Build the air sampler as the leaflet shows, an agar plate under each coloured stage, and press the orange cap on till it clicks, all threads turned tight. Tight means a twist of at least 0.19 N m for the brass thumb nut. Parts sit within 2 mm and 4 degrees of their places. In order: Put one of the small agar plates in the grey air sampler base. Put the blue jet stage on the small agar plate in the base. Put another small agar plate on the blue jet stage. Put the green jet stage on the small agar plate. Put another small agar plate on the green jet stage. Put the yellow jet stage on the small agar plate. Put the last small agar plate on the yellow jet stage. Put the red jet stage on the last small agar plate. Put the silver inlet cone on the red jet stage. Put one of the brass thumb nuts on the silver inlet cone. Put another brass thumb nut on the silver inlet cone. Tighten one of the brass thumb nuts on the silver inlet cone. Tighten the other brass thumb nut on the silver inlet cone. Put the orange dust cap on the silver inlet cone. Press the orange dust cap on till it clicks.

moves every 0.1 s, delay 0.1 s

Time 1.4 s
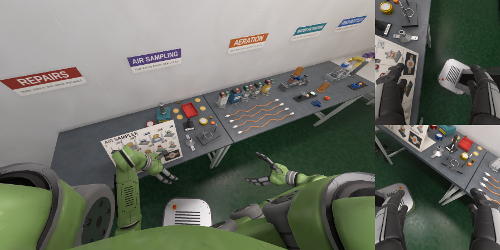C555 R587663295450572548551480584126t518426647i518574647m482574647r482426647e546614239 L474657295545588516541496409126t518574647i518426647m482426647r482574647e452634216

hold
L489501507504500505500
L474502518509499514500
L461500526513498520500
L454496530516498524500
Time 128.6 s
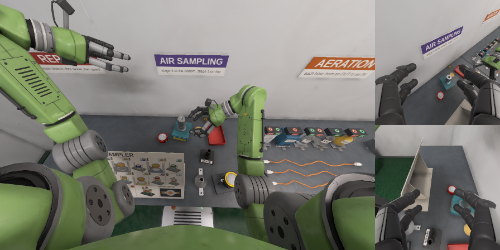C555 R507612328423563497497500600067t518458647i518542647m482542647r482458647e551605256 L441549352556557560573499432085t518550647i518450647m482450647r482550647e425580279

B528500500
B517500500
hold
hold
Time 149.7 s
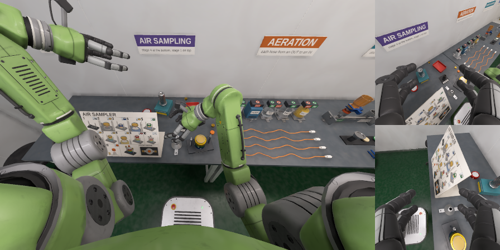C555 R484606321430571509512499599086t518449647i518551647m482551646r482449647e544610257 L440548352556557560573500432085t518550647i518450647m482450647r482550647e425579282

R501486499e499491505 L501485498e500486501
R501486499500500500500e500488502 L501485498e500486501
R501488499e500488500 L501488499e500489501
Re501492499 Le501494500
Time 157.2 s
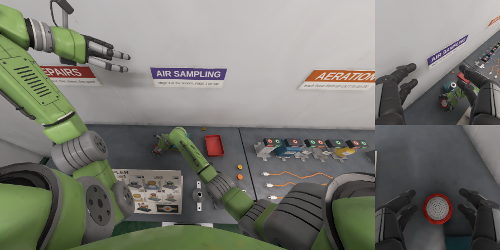C555 R450685338441579516526499597086t518449647i518551647m482551646r482449647e532629264 L440549352556557560573500432085t518550647i518450647m482450647r482550647e425579282

R501510499t500511500i500492500m500491500r500509500e499502502
R501508499t500513500i500489500m500487500r500512500e499501502
R501504499t500509500i500489500m500488500r500512500e499500502
R501500499500500500500i500488500m500488500r500512500e499500501
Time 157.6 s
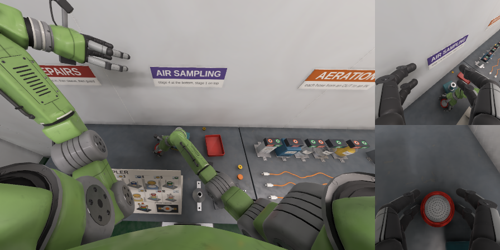C555 R450689338441579516526500597067t518460647i518543647m482542646r482457647e531630264 L441548352556557560573500432085t518550647i518450647m482450647r482550647e425579282

Rt500503500i500490500m500501500r500499500e500500501
Rt500504500i500495500m500501500r500499500
Rt500505500i500496500
Rt500501500m500497500r500503500
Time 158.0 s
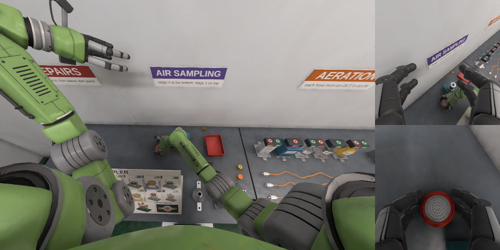C555 R450689338441579516526500597053t518465647i518534647m482543647r482457647e531630265 L441548352556557560573500432085t518550647i518450647m482450647r482550647e425579282

Rt500502499i500493498m500493499r500507499
Rt500502499
Rt500504499i500494498m500492499r500508499
Ri500497500m500492500r500508500
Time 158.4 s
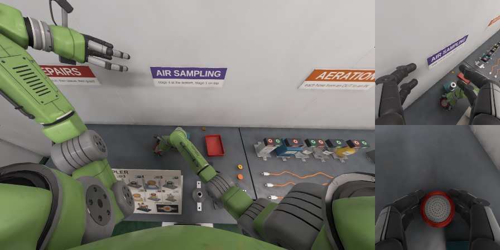C555 R450689338441579516526500597044t518468646i518528645m482542646r482458646e531630264 L441548352556557560573500432085t518550647i518450647m482450647r482550647e425579282

hold
hold
R501493499
R501485499
R501476499
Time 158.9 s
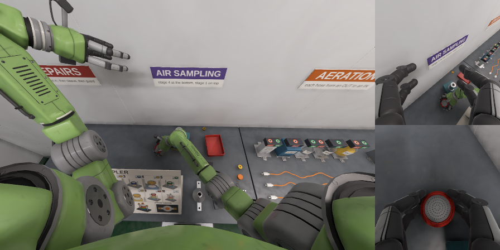C555 R450688338441579516526500597040t518470646i518526646m482541647r482458647e531629264 L441548352556557560573500432085t518550647i518450647m482450647r482550647e425579282

R502469499500499500500
R504461501500498500500
R509455502500496500500
R514451504500495500500
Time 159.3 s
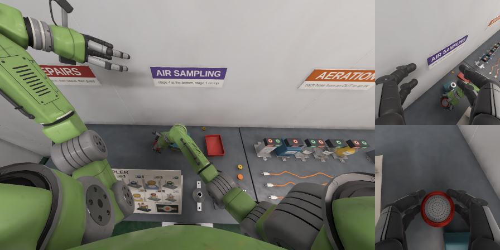C555 R451676338441579516525499597040t518470646i518526646m482541647r482458647e532627264 L441548352556557560573500432085t518550647i518450647m482450647r482550647e425579282

R519452505499494500500
R523452507499494500500e502488513
R527455508500493500500
R530456510500493500500
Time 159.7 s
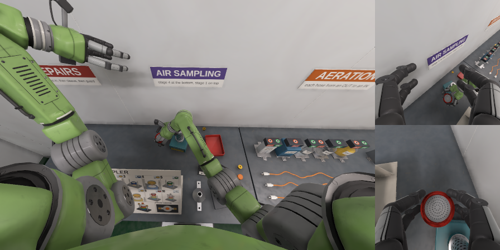C555 R458655340440579511517500599039t518470646i518526646m482541647r482458647e533622267 L441548352556557560573500432085t518550647i518450647m482450647r482550647e425579282

R532458511499493500500
R534460511499493500500
R536462511500493500500
R536464511500494500500
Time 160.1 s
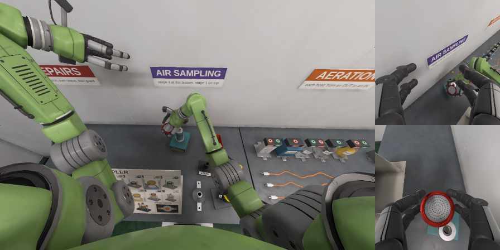C555 R472637344439579504507500600039t518470646i518526646m482541647r482458647e536615274 L440548352556557560573500432085t518550647i518450647m482450647r482550647e425579282

R534467511500495500500
R531472510500496499500
R526477508499497499500
R519484505499498500500
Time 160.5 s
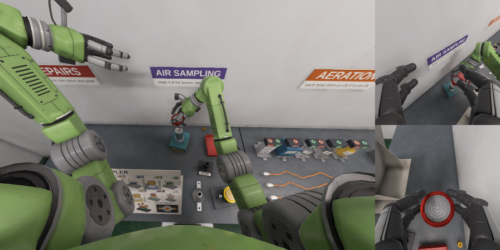C555 R486624349439579500500500600039t518470646i518526646m482541647r482458647e540605280 L440548352556557560573500432085t518550647i518450647m482450647r482550647e425579282

R513490503500499500500
R507494501
hold
hold
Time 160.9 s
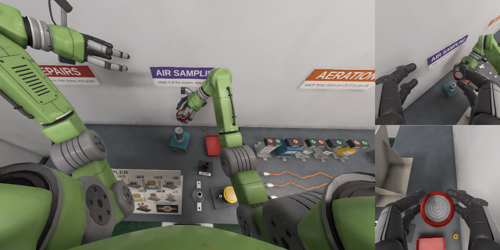C555 R491619351439579499498500600039t518470646i518526646m482541647r482458647e541601282 L440548352556557560573500432085t518550647i518450647m482450647r482550647e425579282

hold
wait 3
B498500500
B496500500
B494500500
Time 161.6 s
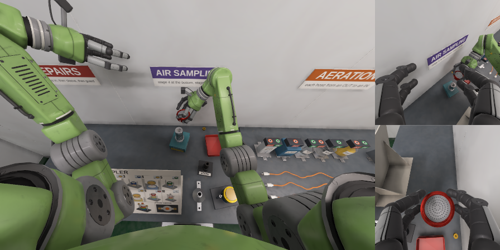C555 R491619351439579499498500600039t518470646i518526646m482541647r482458647e542601282 L440548352556557560573500432085t518550647i518450647m482450647r482550647e425579282

B493500500
B492500500
B491500500
B491500500
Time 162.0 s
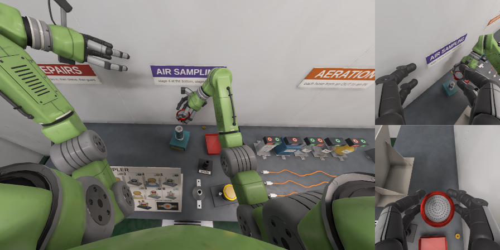C555 R491619351439579499498500600039t518470646i518526646m482541647r482458647e542601282 L440548351556557560573500432085t518550647i518450647m482450647r482550647e425579282

B490500500
B490500500
B490500500
B490500500
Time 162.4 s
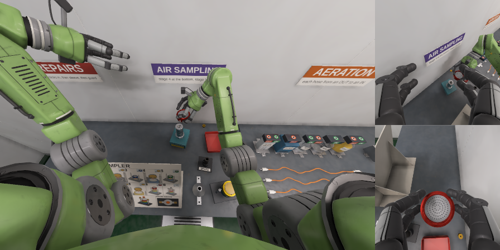C555 R491619351439579499498500600039t518470646i518526646m482541647r482458647e542601282 L440548352556557560573500432085t518550647i518450647m482450647r482550647e425579282

B490500500
B491500500
B493500500
B494500500
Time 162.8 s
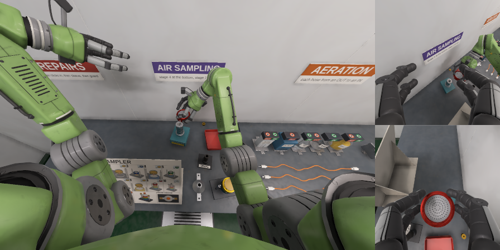C555 R491619351439579499498500600039t518470646i518526646m482541647r482458647e542601283 L440548352556557560573500432085t518550647i518450647m482450647r482550647e425579282

B495500500
B497500500
B498500500
hold
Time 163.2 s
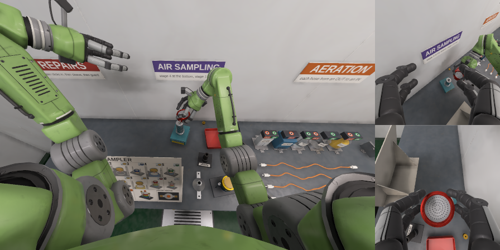C555 R491619351439579499498500600039t518470646i518526646m482541647r482458647e542601283 L440548352556557560573500432085t518550647i518450647m482450647r482550647e425579282

B498500500
B497500500
B495500500
B494500500
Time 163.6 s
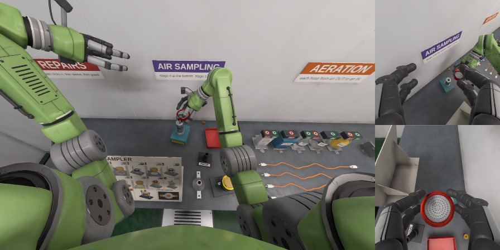C555 R491619351439579499498500600039t518470646i518526646m482541647r482458647e542601282 L440548352556557560573500432085t518550647i518450647m482450647r482550647e425579281

B493500500
B491500500
B490500500
B490500500
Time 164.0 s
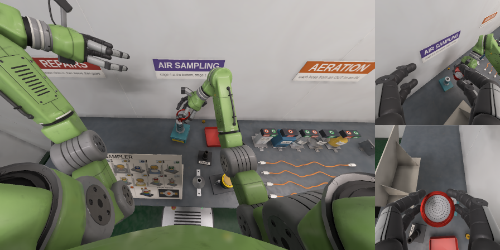C555 R491619351439579499498500600039t518470646i518526646m482541647r482458647e542601282 L440548351556557560573500432085t518550647i518450647m482450647r482550647e425579282

B490500500
B490500500
B490500500
B491500500
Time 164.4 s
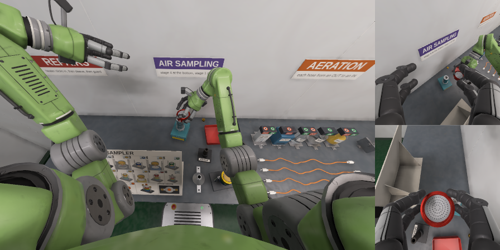C555 R491619351439579499498500600039t518470646i518526646m482541647r482458647e542601282 L440548352556557560573500432085t518550647i518450647m482450647r482550647e425579282

B491500500
B492500500
B493500500
B495500500
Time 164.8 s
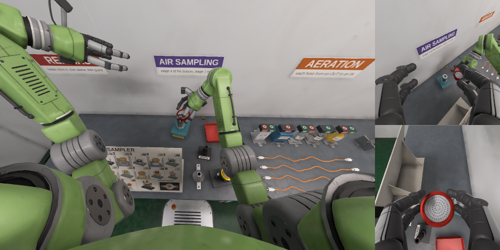C555 R491619351439579499498500600039t518470646i518526646m482541647r482458647e542601282 L440548352556557560573500432085t518550647i518450647m482450647r482550647e425579282

B496500500
hold
hold
B499500500
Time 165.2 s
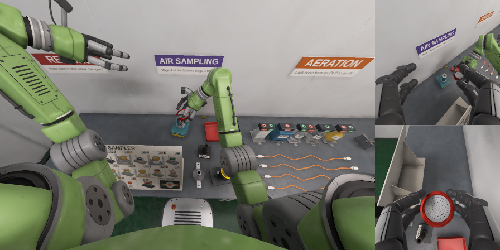C555 R491619351439579499498500600039t518470646i518526646m482541647r482458647e542601283 L440548352556557560573500432085t518550647i518450647m482450647r482550647e425579282

B497500500
B495500500
B494500500
B493500500
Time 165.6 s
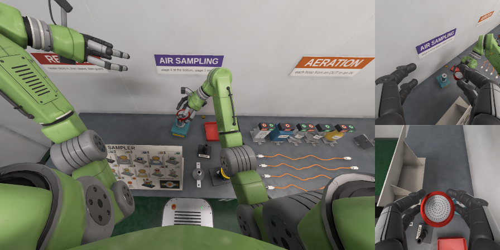C555 R491619351439579499498500600039t518470646i518526646m482541647r482458647e542601282 L440548351556557560573500432085t518550647i518450647m482450647r482550647e425579281

B491499500
B490499500
B490500500
B490501500
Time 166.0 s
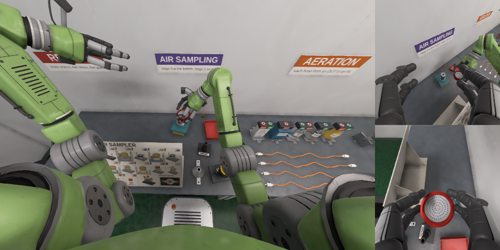C555 R491619351439579499498500600039t518470646i518526646m482541647r482458647e542601282 L440548351556557560573500432085t518550647i518450647m482450647r482550647e425579282

B490500500
B490500500
B491500500
B492500500
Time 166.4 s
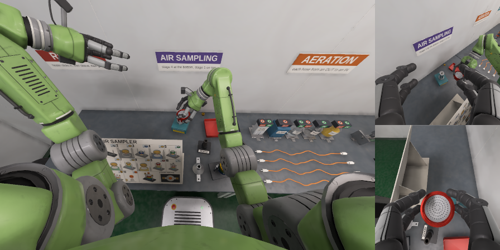C555 R491619351439579499498500600039t518470646i518526646m482541647r482458647e542601282 L440548352556557560573500432085t518550647i518450647m482450647r482550647e425579282

B493500500
B494500500
B495500500
R501499499 B496500500
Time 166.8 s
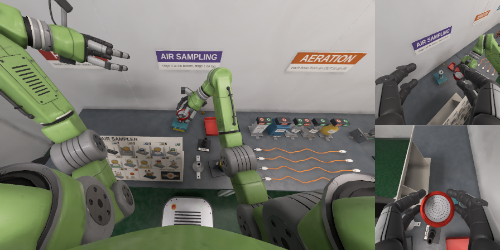C555 R491619351439579499498500600039t518470646i518526646m482541647r482458647e541601283 L440548352556557560573500432085t518550647i518450647m482450647r482550647e425579282

hold
B497496500
B492488500
B485479500
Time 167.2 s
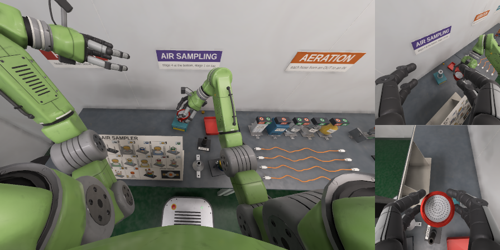C555 R492619351439579499498500600039t518470646i518526646m482541647r482458647e542601282 L440548352556557560573500432085t518550647i518450647m482450647r482550647e426579282

B478470499
B472461499
B467454500
B463451500
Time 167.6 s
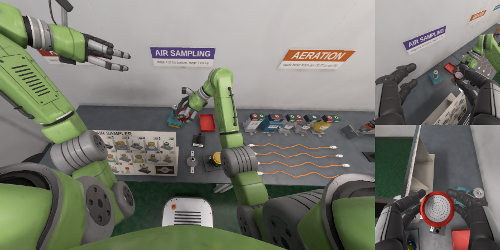C555 R493619350439579499498500600039t518470646i518526646m482541647r482458647e544601280 L442548351556557560573500432085t518550647i518450647m482450647r482550647e427579280

B461449499
B461447499
B462447500
B464451500
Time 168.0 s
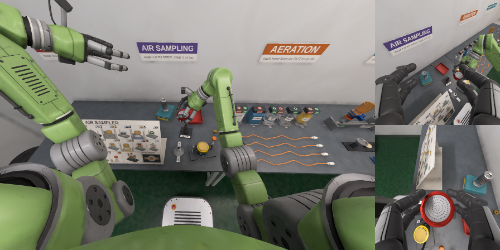C555 R491619351439579499498500600039t518470646i518526646m482541647r482458647e541601283 L440548352556557560573500432085t518550647i518450647m482450647r482550647e425579282

B467456500
B472461499
B477469500
B483478500
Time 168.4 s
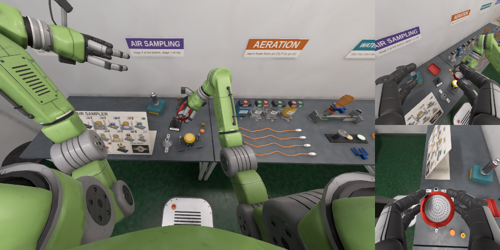C555 R491618352439579499498500600039t518470646i518526646m482541647r482458647e540601284 L440547352556557560573500432085t518550647i518450647m482450647r482550647e424579283

B491487500
hold
hold
hold
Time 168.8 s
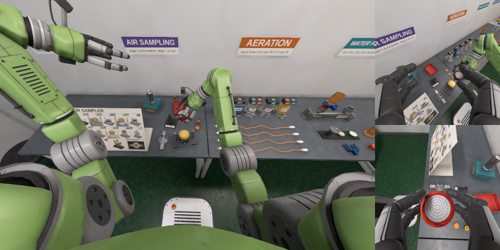C555 R491618352439579499498500600039t518470646i518526646m482541647r482458647e540601284 L440547352556557560573500432085t518550647i518450647m482450647r482550647e424579283

hold
hold
hold
hold
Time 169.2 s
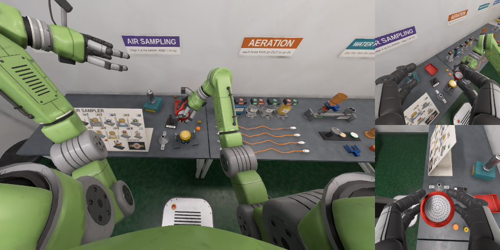C555 R492619351439579499498500600039t518470646i518526646m482541647r482458647e542601282 L441548351556557560573500432085t518550647i518450647m482450647r482550647e426579281

hold
hold
hold
hold
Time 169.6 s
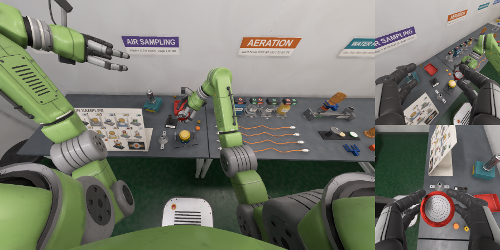C555 R491619351439579499498500600039t518470646i518526646m482541647r482458647e541601283 L440548352556557560573500432085t518550647i518450647m482450647r482550647e425579282

hold
hold
hold
hold
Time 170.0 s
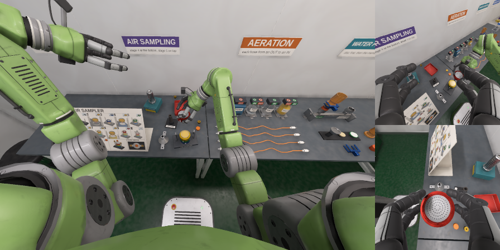C555 R491619351439579499498500600039t518470646i518526646m482541647r482458647e542601282 L440548352556557560573500432085t518550647i518450647m482450647r482550647e425579282

hold
R501506500
R501514500
R501523500
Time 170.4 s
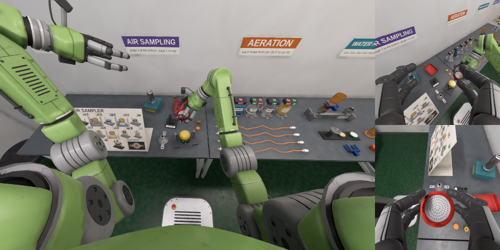C555 R491620351439579499498500600039t518470646i518526646m482541647r482458647e542601282 L440548352556557560573500432085t518550647i518450647m482450647r482550647e425579282

R501531500
R501540500
R501547501
R501550500
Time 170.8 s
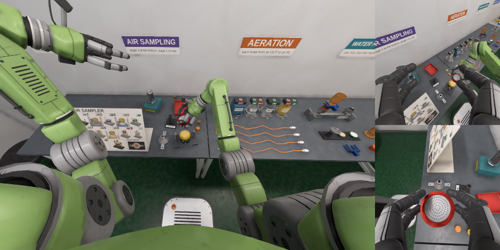C555 R491633352439579498498500600039t518470646i518526646m482541647r482458647e542608281 L440548352556557560573500432085t518550647i518450647m482450647r482550647e425579282

R501548500
R502542499
R502534499
R501525498
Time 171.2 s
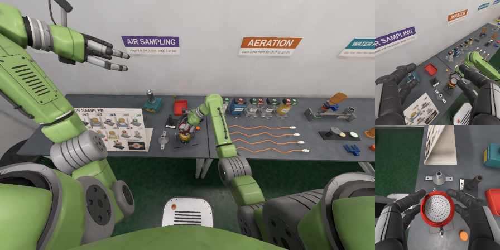C555 R491654352439579498498500600039t518470646i518526646m482541647r482458647e542617278 L440548352556557560573500432085t518550647i518450647m482450647r482550647e425579282

R501516498
R501508499 L501499498
hold
hold
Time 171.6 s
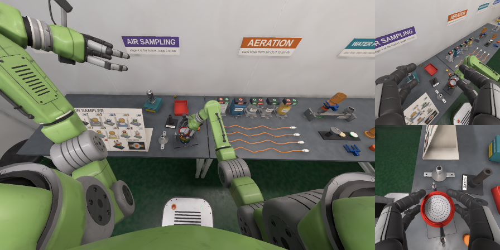C555 R491662352439579499498500600039t518470646i518526646m482541647r482458647e543620277 L440548352556557560573500432085t518550647i518450647m482450647r482550647e425579282

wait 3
R501499498
hold
R501499498
hold
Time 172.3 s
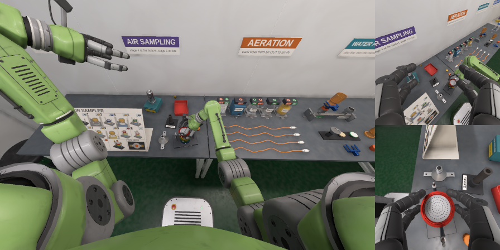C555 R492662352439579499498500600039t518470646i518526646m482541647r482458647e543620277 L440548352556557560573500432085t518550647i518450647m482450647r482550647e425579282

hold
R502502500
R504505500
R504508500501500500500
R502509499
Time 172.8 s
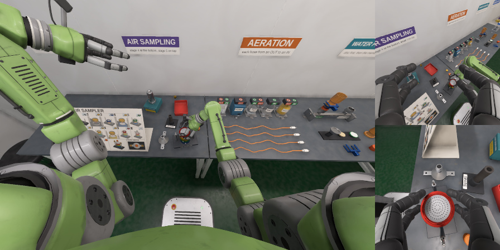C555 R492664352439579499498500600039t518470646i518526646m482541647r482458647e543620277 L440548352556557560573500432085t518550647i518450647m482450647r482550647e425579282

R501508499
R501505499
R500502499
hold
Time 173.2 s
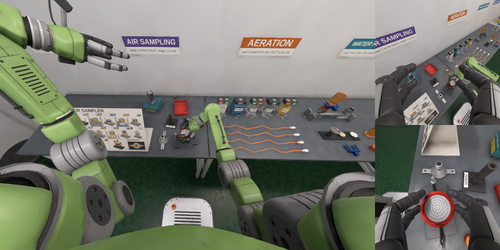C555 R493667353439579499498499600039t518470646i518526646m482541647r482458647e543621277 L440548352556557560573500432085t518550647i518450647m482450647r482550647e425579282

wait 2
Rt500498500i500502500m500494499r500506499
Rt500491501i500511501m500499500r500501500
Rt500483501i500521501m500506500r500494500
R501499499t500482501i500522501m500509500r500492500
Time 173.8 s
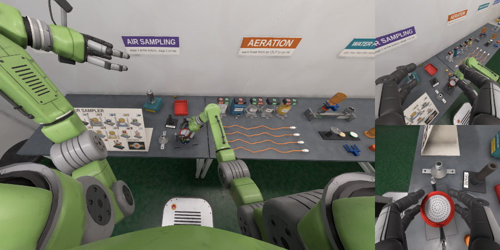C555 R492667353439579499498499600050t518465646i518531646m482542647r482457647e543621277 L440548352556557560573500432085t518550647i518450647m482450647r482550647e425579282

Rt500488500m500509500r500492500
Rm500505500r500495500
Rr500498500
hold
hold
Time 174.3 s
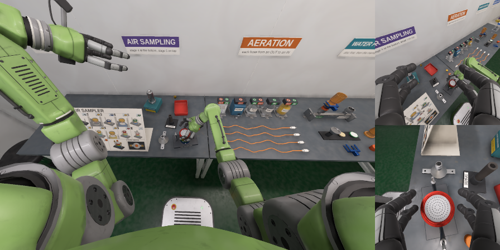C555 R492667353439579499498499600083t518450647i518550647m482550647r482450647e543621277 L440548352556557560573500432085t518550647i518450647m482450647r482550647e425579282

hold
R501493499500501500500
R500485499500503500500
R497476499500508501500e500500494
R493471499500514502500t500504500i500498500m500498500r500502500e499502489
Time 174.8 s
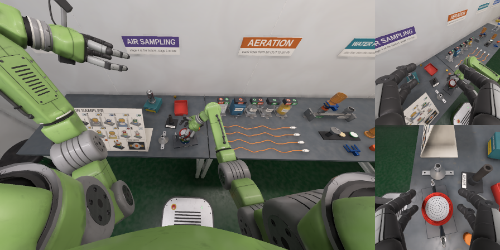C555 R492663353439579501501499600083t518450647i518550647m482550647r482450647e543621276 L440548352556557560573500432085t518550647i518450647m482450647r482550647e425579282

R486471499500519502500t500510500i500492500m500492500r500508500e497502485
R478473500500524502500t500512500i500488500m500488500r500512500
R471480500501527503500i500488500m500488500r500512500
R468488500501528503500t500505500i500488500m500488500r500512500
